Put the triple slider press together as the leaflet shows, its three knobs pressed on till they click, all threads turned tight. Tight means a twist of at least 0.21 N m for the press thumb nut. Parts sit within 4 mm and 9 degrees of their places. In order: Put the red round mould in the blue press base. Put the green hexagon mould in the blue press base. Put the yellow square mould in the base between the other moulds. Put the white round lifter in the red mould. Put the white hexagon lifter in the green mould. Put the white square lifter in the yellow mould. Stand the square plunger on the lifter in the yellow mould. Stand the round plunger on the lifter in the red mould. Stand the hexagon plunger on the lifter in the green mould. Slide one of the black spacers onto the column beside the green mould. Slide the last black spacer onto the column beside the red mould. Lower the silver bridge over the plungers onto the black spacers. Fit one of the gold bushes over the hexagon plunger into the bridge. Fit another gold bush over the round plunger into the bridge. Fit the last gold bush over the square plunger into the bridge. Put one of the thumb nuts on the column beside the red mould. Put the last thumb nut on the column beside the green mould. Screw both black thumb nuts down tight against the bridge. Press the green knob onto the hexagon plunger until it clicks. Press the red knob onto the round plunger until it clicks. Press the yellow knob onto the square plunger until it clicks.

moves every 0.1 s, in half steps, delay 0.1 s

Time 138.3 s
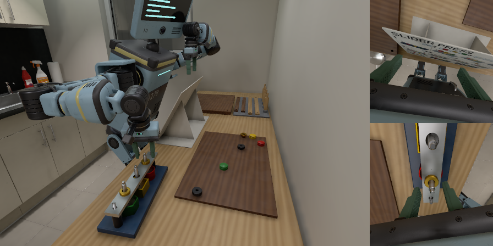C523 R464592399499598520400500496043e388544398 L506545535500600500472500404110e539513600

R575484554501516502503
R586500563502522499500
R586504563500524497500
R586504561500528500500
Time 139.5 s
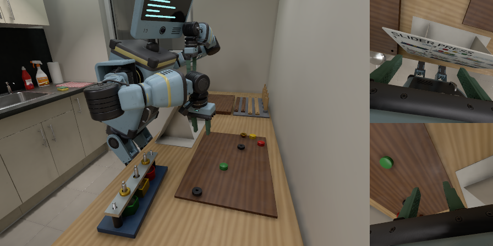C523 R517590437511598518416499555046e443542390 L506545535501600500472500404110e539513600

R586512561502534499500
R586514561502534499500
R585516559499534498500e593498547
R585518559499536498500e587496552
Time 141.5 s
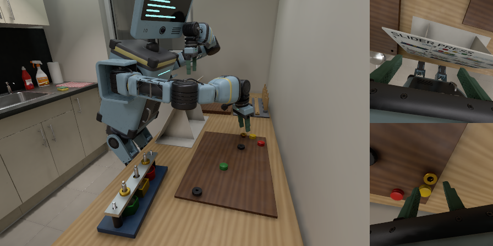C523 R570607478520598508471498596046e497548427 L506545535500600500472500404110e539513600

R500526500
R500522500
R500518500
R500516500
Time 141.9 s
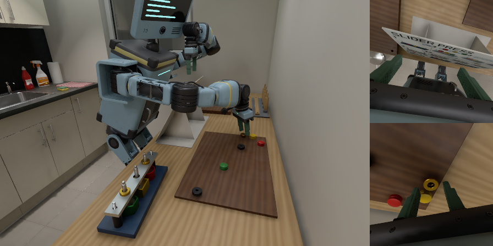C523 R570612478520598508471498596046e497551427 L506545535500600500472500404110e539513600

R500512500
R500506500
hold
hold
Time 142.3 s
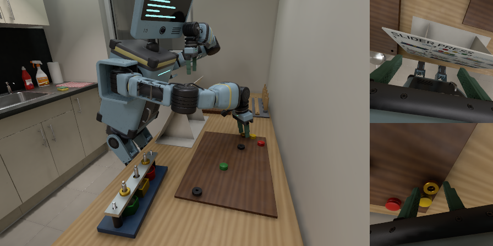C523 R570614478520598508471498596046e497552427 L506545535500600500472500404110e539513600

R500500500500500500478
hold
hold
hold
hold
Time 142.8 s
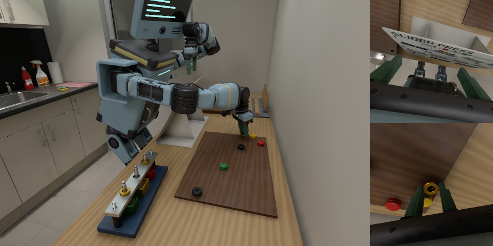C523 R570614478520598508471498596029e497552427 L506545535500600500472500404110e539513600

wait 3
R500484500
R495466497
R479448481e485466470
R457442463
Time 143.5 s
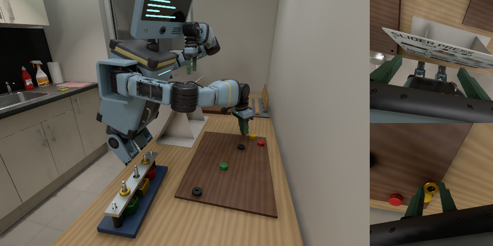C523 R569609478520598508471498596029e497550426 L506545535500600500472500404110e539513600

R440444449
R431454441501500502500
R427466436
R423472434501502502500
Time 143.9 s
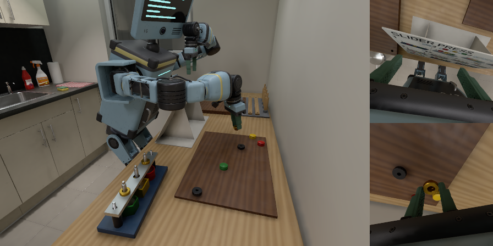C523 R556598466520598508471498596029e487544413 L506545535500600500472500404110e539514600

R423476434
R423478432
R423482432
R421482433e406490454
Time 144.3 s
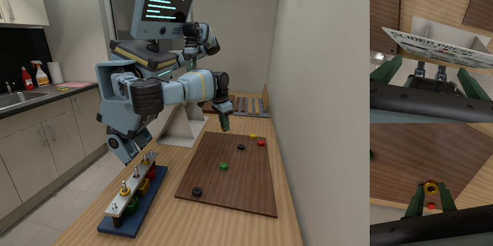C523 R539593451520598508471498596029e469542399 L506545535500600500472500404110e539514600

R421484433e405490463
R421486433
R421488433
R423488432
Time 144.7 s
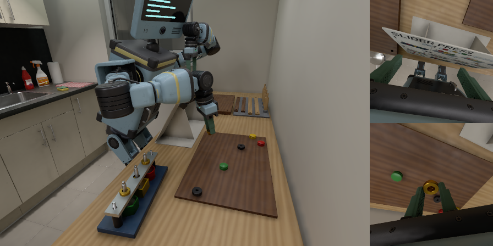C523 R522589436520598508471498596029e448541391 L506545535500600500472500404110e539513600

R423488432501500502500
R421490433
R421492433
R423492432
